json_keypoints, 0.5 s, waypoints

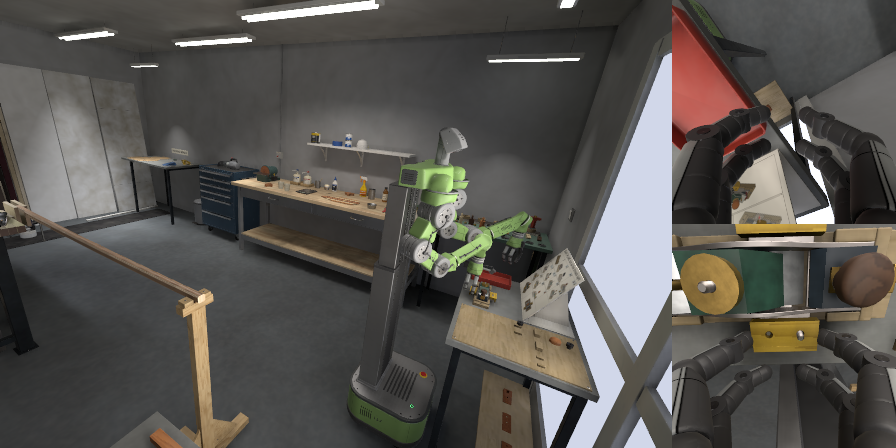R 269 108 30, -3 0 -100, 0 -100 0, 55, tips 18 -34 147, 18 37 147, -18 20 144, -18 -20 144. L 441 476 97, 0 0 -100, 54 84 -1, 26, tips 18 21 146, 18 -21 147, -18 -21 147, -18 21 147. Base. Camera 278 -1432 766, -44 84 -32, 87 49 8
{"right": {"points": [272.6, 107.6, 149.8, 269.6, 145.1, 29.8, 269.4, 70.2, 29.8], "thumb": [18.3, -34.1, 146.8], "index": [18.4, 36.7, 147.0], "middle": [-18.4, 19.7, 144.1], "ring": [-18.4, -20.1, 144.2]}, "left": {"points": [441.3, 476.2, 217.0, 453.4, 494.8, 96.9, 428.5, 456.6, 97.1], "thumb": [18.4, 21.0, 146.3], "index": [18.4, -20.6, 146.7], "middle": [-18.4, -20.6, 146.7], "ring": [-18.4, 20.6, 146.7]}, "base": [0.0, 0.0, 0.000]}

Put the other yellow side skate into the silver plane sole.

{"right": {"points": [272.6, 107.4, 149.7, 269.7, 149.2, 29.7, 269.4, 65.6, 29.7], "thumb": [18.3, -38.5, 146.9], "index": [18.4, 41.4, 147.1], "middle": [-18.4, 31.0, 146.1], "ring": [-18.4, -31.4, 146.2]}, "left": {"points": [441.5, 475.9, 217.0, 453.5, 494.7, 96.9, 428.7, 456.5, 97.1], "thumb": [18.4, 21.1, 146.3], "index": [18.4, -21.0, 146.8], "middle": [-18.4, -21.0, 146.8], "ring": [-18.4, 20.9, 146.8]}, "base": [-0.1, 0.0, 0.000]}
